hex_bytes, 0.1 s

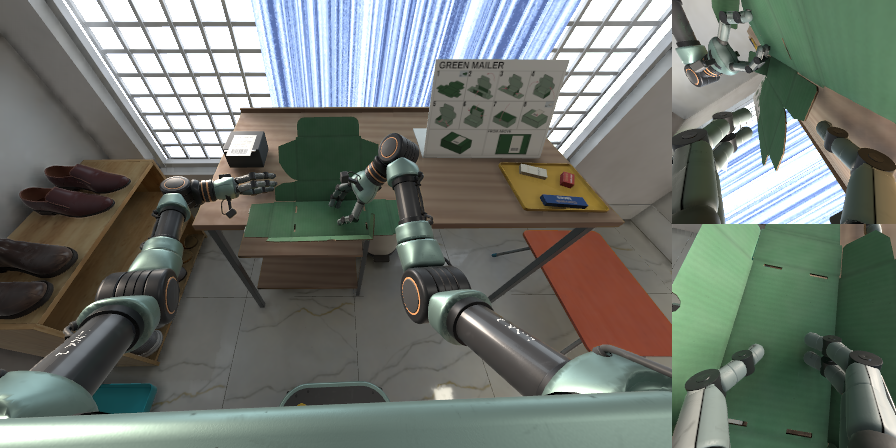R 9 538 464, -58 81 -7, -25 -10 96, 44, tips 0 -31 146, 12 30 147, -12 30 146. L -194 503 539, 93 16 32, -30 83 47, 72, tips 0 45 146, 12 -44 146, -12 -44 147. Base. Head -2 52. Camera 1340, 0 79 62, 100 0 0

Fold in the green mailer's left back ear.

8008008008008008009F28008008008008008008008128018107E08788008008006D8800800800800800800800800800800800800800800
